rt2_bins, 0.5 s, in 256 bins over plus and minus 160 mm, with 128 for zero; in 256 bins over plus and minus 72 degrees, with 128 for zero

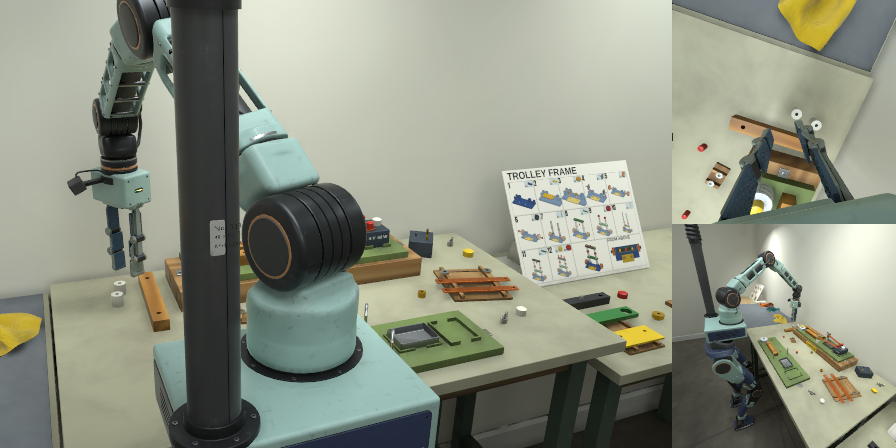R 599 130 100, -1 -1 -100, 85 53 -1, 40. Base. Camera -619 267 627, 85 -40 -35, -41 -91 4

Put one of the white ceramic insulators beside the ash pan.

0 141 142 110 129 128 128 181 128 128 128
